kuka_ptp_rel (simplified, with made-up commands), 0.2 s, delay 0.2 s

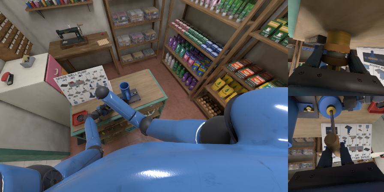R joints -44 29 86 -12 -77 17, 576 197 282, 58 27 -77, -43 90 -1, 25. L joints 19 8 65 65 -61 -94, 573 197 63, 60 -63 -49, 73 69 -1, 67. Torso joints 820. Base. Camera 94 -18 901, 52 -13 -85, -24 -97 0

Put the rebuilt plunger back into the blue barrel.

R: PTP_REL {A1 -0.02, A2 0.03, A3 -0.05, A4 -0.02, A5 0.01, A6 0.02}
R: GRIP(14.6)
L: PTP_REL {A1 -0.01, A2 0.06, A3 -0.09, A4 0.05, A5 -0.01, A6 0.09}
L: GRIP(94.0)
